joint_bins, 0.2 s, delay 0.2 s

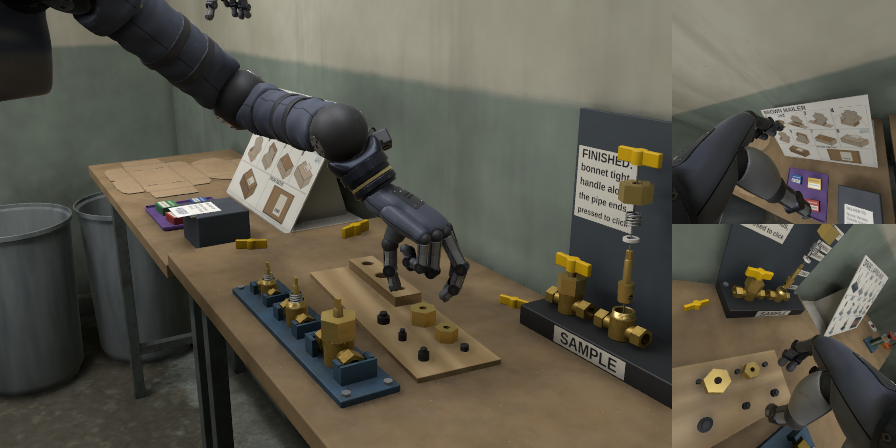R joints 51 11 111 106 -26 -62 -44, 177 -675 95, -1 0 -100, 7 -100 0, 53, tips 14 12 124, 24 81 125, 7 81 125, -10 40 66, -21 39 59. L joints 93 0 -73 79 53 -98 71, 580 -93 427, 0 0 -100, -100 0 0, 96, tips 15 12 123, 21 -106 124, 4 -106 125, -13 -107 122, -28 -104 102. Torso joints 853. Base. Camera -624 -1000 448, 83 47 -30, 48 -88 -3

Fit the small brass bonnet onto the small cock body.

113 138 125 113 149 103 96 142 128 128 128 128 128 128 128 128 128 128 128 128 128 128 128 128 128 128 128 128 128 128 255 128 128 128 128 128 128 128 128 128 128 128 128 128 128 128 128 128 128 128
